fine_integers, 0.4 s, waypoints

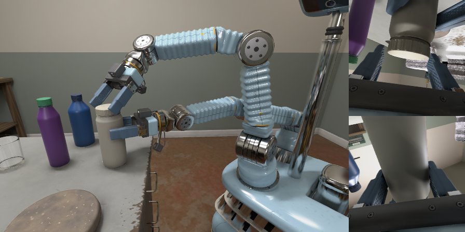R 276 643 111, 21 98 0, -98 21 0, 69. L 276 656 183, -21 74 -64, -96 -28 0, 77. Camera -192 785 312, 74 -58 -34, -62 -79 0
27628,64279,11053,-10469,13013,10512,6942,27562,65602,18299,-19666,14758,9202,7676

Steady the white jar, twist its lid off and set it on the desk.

27615,64275,11057,-10477,13032,10507,6100,27777,65584,18427,-14792,18465,6931,7676
